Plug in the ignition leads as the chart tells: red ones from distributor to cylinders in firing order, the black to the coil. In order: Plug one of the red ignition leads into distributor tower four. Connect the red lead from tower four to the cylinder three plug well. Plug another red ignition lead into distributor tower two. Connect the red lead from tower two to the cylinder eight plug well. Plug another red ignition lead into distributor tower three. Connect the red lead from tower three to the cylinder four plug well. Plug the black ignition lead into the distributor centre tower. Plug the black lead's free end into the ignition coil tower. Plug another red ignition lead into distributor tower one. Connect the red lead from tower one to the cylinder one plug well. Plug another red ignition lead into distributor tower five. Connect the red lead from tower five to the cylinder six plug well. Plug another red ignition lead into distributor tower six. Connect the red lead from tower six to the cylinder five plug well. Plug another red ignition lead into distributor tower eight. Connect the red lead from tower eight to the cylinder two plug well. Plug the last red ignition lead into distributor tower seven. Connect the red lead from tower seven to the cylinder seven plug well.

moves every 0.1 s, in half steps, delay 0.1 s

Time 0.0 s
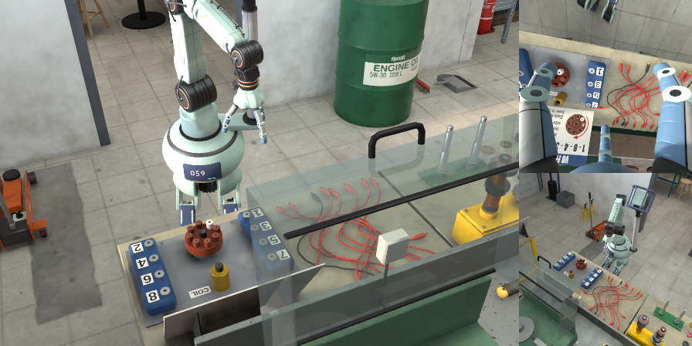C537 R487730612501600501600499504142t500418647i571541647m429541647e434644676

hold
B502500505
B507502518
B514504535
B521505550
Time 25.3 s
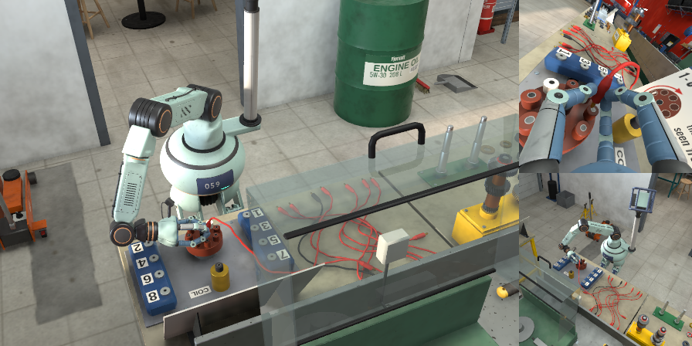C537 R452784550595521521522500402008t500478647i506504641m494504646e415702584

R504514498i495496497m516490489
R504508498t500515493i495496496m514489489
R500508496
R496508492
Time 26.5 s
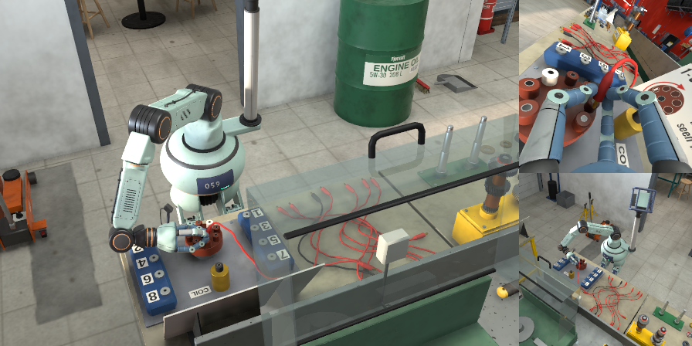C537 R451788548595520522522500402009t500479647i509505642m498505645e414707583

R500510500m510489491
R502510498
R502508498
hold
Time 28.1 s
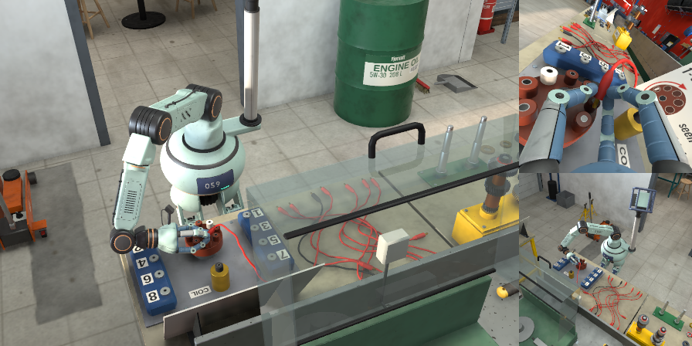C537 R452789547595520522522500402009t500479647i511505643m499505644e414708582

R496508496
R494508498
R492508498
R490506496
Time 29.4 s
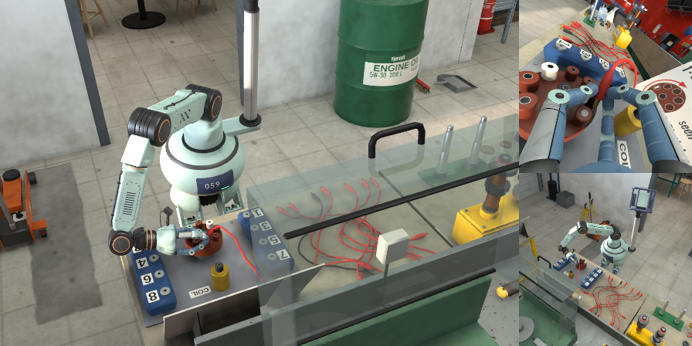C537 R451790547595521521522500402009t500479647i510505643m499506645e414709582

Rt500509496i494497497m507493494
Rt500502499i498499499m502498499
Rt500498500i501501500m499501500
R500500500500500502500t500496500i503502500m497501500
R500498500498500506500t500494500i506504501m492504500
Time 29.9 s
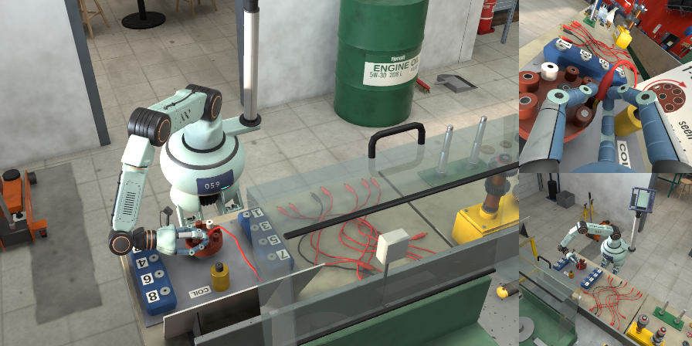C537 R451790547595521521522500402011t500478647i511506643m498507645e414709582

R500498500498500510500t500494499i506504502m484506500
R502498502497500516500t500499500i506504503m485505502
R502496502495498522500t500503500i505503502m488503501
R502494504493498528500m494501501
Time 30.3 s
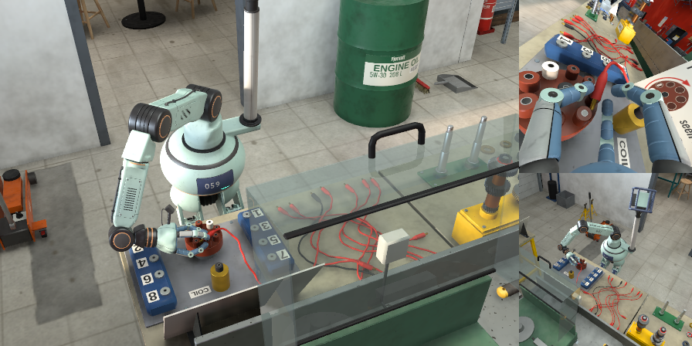C537 R451790547594529521522500402028t500472647i517509645m486511645e415704583

R504494504492498534500
R504492502490496537500i501501501
R504492502492496536500
R504494504492496536500
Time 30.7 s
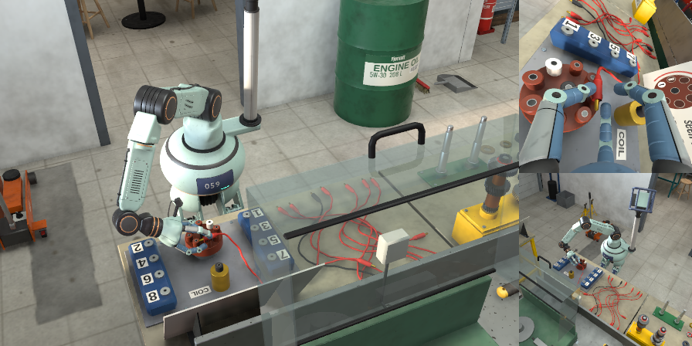C537 R451789548583552520524500403031t500476647i520511646m480512646e421692588

R506494504490494537500
R506492504490492535500
R506492502492492534500
R504494502490494535500
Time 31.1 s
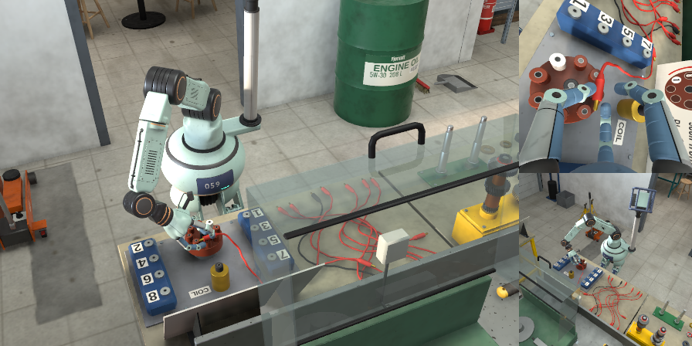C537 R452788548566573519528499404031t500476647i520512647m480512646e429680594

R504494504490494535500
R506494504490492535500
R508494502488490535500
R508496504488490535500
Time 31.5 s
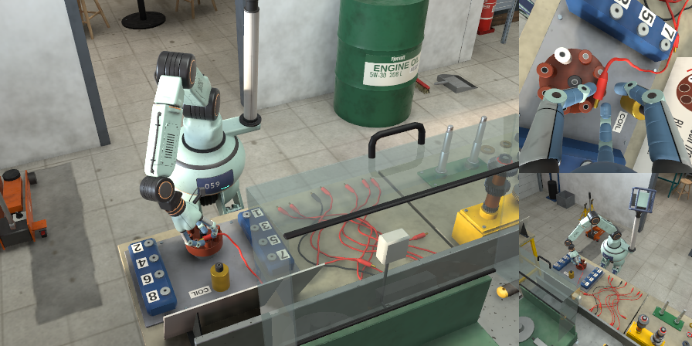C537 R452788549543589515533500406031t500476647i520512647m480512646e437671601

R506496504488490533500
R506496504487490531500
R506496504487490531500
R506496504487490527500
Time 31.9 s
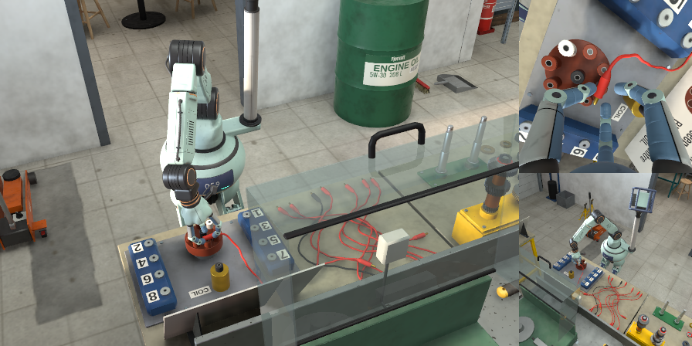C537 R453787550519598508540500408031t500476647i520512647m480512646e444666607

R504498502491492520500
R502498502493496514500
R502498500494498510500
hold
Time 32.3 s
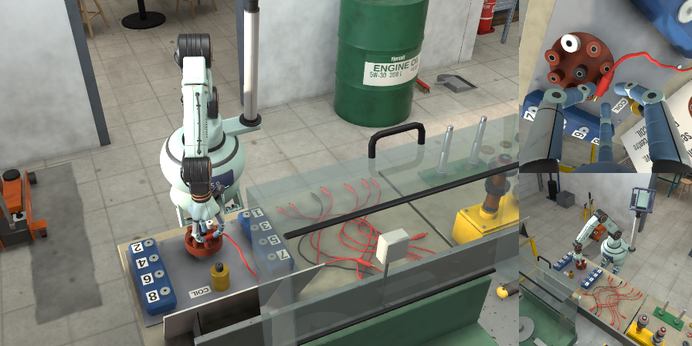C537 R453787550502600501545500411031t500476647i520512647m480512646e449663611

hold
hold
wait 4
R500502502
hold
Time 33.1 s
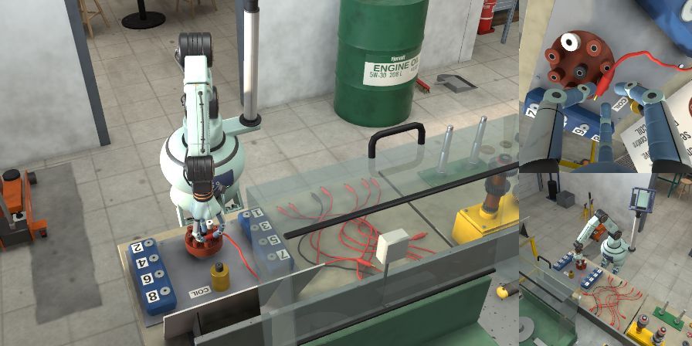C537 R454787550500600500545500411031t500476647i520512647m480512646e450663611

hold
hold
R502506504500498502500
R506512506
R510518508498498502500
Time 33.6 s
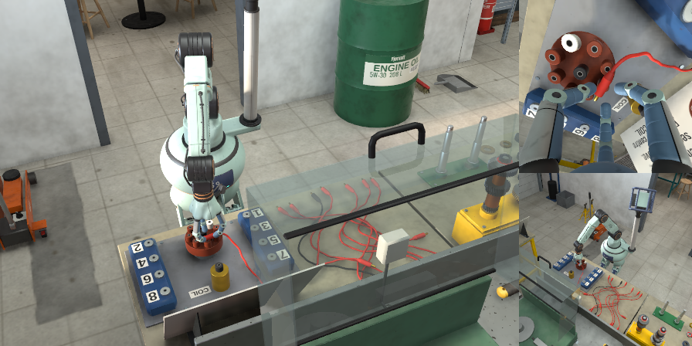C537 R454787551500600500546500411031t500476647i520512647m480512646e450663611

R510520508
R506518506
R502514502
R500508500
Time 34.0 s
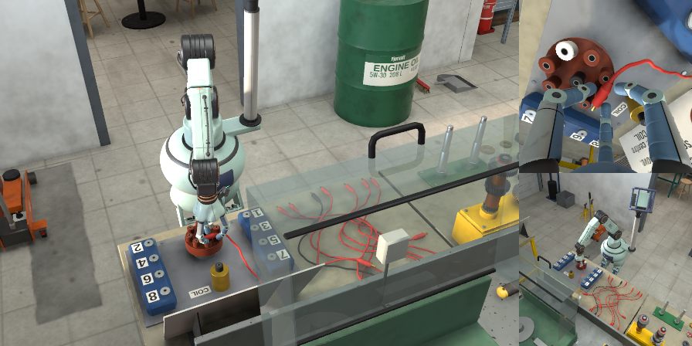C537 R456791552499600499547500412031t500476647i520512647m480512646e451664610

hold
hold
Rt500506500i495497500m499500500
hold
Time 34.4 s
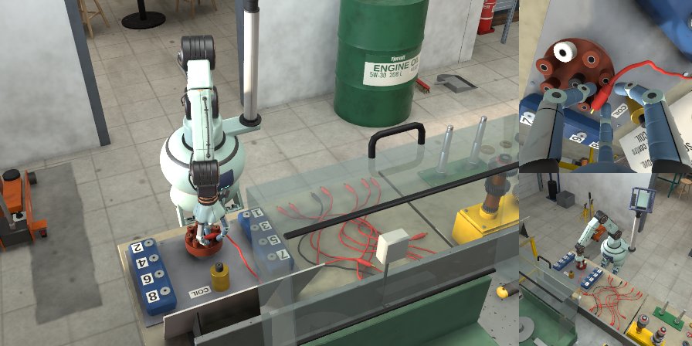C537 R456792552499600499547500412031t500476647i520512647m480512646e451664609

Rt500506500
Rt500506500i495497500
Rt500503500i495497500
Rt500505498i494496497m505497498
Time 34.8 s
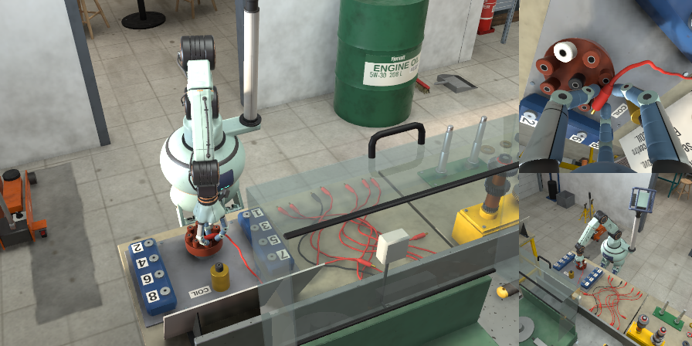C537 R456792552499600499547500412024t500483647i515509647m479512646e451664610

Rt500514492i482489488m517489491
Rt500523486i473483479m528483483
Rt500523486i474483479m527483482
Rt500523486i476479479m526482481
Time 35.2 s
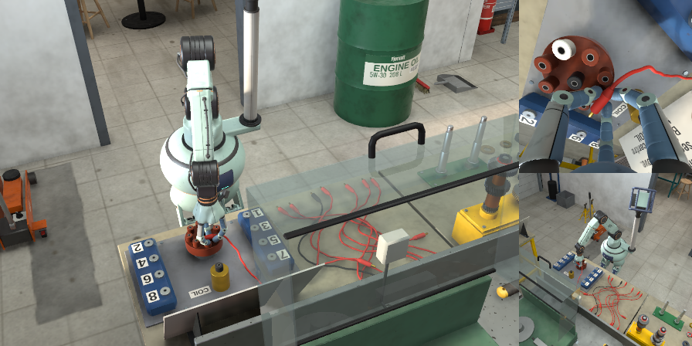C537 R455792551499600499547499412014t500487645i507511644m486511644e451664609

R502500508i485478484m522482482
Rt500520487i489487489m523482482
Ri498494498
Rt500521487i498496500m524480481
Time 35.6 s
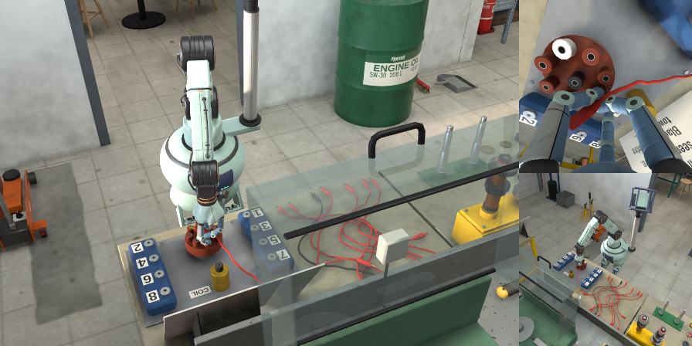C537 R455792551499600499547499412011t500489644i489496629m488513644e451664609

hold
hold
Rt500523486i497496497m526478479
hold
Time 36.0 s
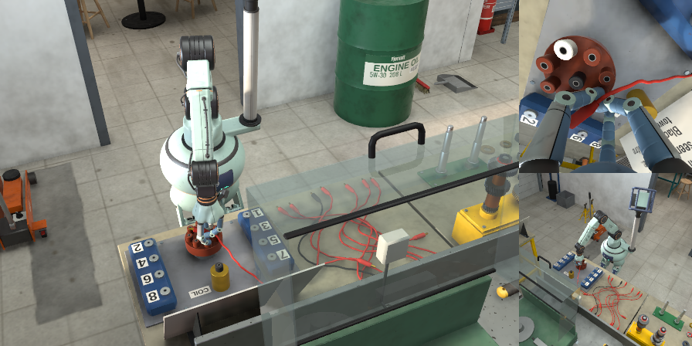C537 R455792552499600499546500411012t500490644i488495631m488515645e451664609

hold
hold
Rt500523485m527477478
R506502502500498500500
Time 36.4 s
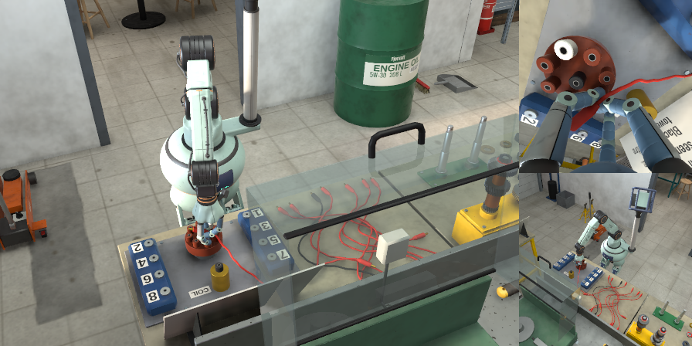C537 R455792552499600499546500411012t500491645i487495631m488515645e451664610

hold
hold
R512480503502506500500
R520456503502512498500
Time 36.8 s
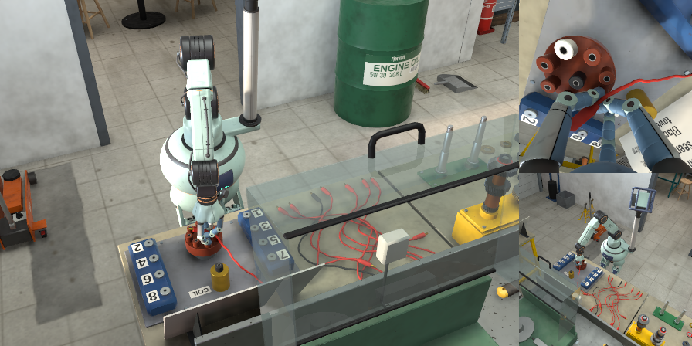C537 R455792552498600499546500411008t500492644i486496631m492513644e451664610

R530430503500520498500t500518488i498495498m515485486
R540420506500530498500t500513492i503498503m508488492
R559434513502540498500t500507497i508501508m501492498
R573460521502546498500t500508496i507500507m503491497
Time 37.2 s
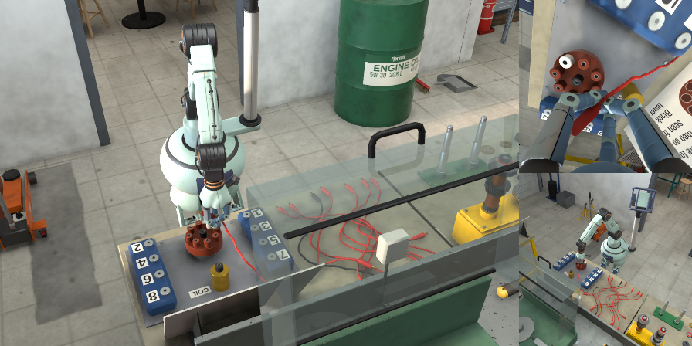C537 R463777553499600499529499404001t500496643i486496631m500508640e452659618

R583488526500548500500t500512494i503499504m507488494
R588504532500550500500t500516491i500497500m511486490
R588512532500550498500t500519489i496495497m515484487
R586514532500550498500t500522487i493493494m517482484
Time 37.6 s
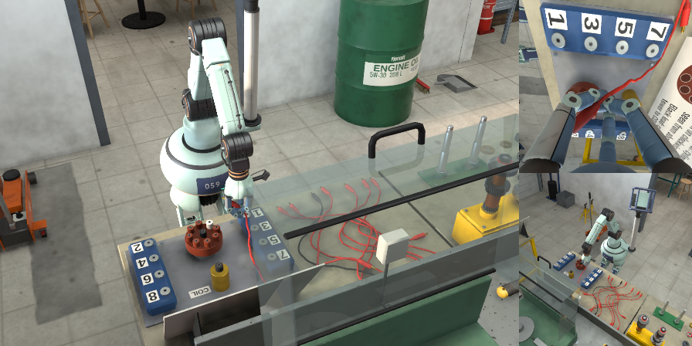C537 R482774559499600500492500400001t500497644i486495632m500508641e458657622

R588514532500550498500t500523485i492492492m518481482
R588512532500550498500t500523485i491492492m518481482
R586514534500550498500t500523485i492491492
R584522534500550498500
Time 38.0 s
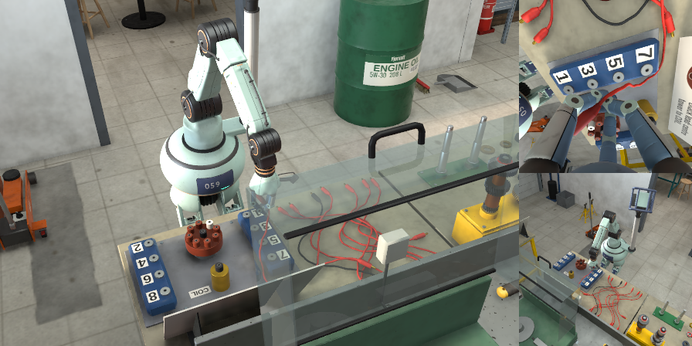C537 R501777567499600500455500411001t500499644i485496633m503508641e465658623

R576540531500550498500t500524484i490490490m518479481
R563560529500548498500m518479481
R543580526500540498500t500524483i490490489
R527592523500534498500t500525483m518479481
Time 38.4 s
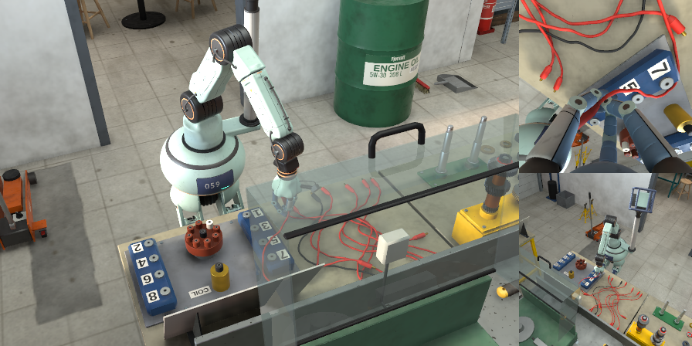C537 R516788574500600500426500432002t500499645i484495634m505508641e475663621

R517588517500524498500i490490488
R511578512500516500500
R504564506
R502554502498504498500t500520487i495493494m511482487
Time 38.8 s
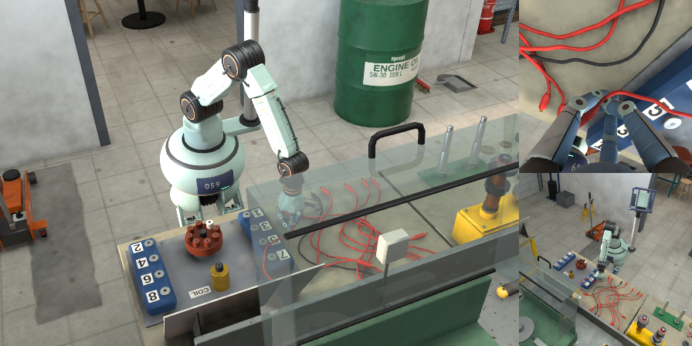C537 R520806577499600500416500445002t500500646i484494634m506508641e483673614

R500540500t500514492i501497501m504486494
R500528502t500512493i504498503m502488496
R500514500
R500504500t500514492
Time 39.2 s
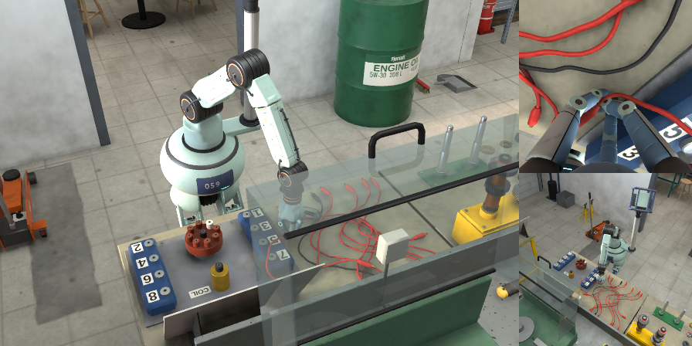C537 R520814577500600500415500447003t500498647i484495635m505508642e487678610

hold
R500500500
hold
hold
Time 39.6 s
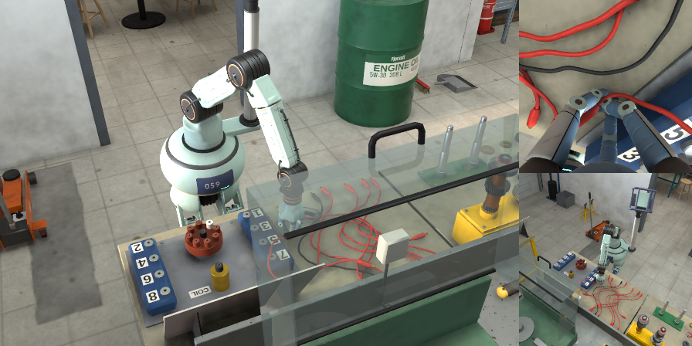C537 R520815577500600499416500447003t500498647i484495635m505508642e487678610

hold
R502500498
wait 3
Rt500510494i507501505m502493497
Rt500492499i525511511m487503503
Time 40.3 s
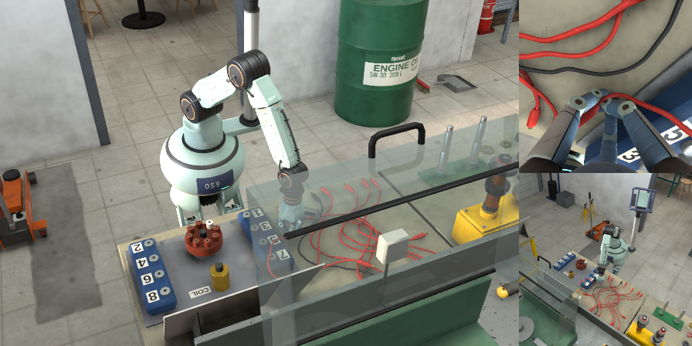C537 R520815577500600499416500447003t500498647i484495635m505508642e487679610

Rt500469501i544522513m468513506
Rt500462500i548525512m462517505
Rt500472500i540521508m470513502
R500498500t500483498i524512500m481504500
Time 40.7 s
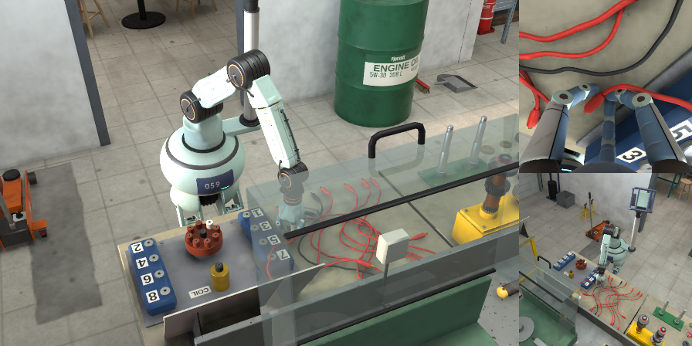C537 R520815577500600500416500447031t500473648i515510646m482518647e487679610

Rt500494499i512506500
hold
Rt500499500i502501500
hold
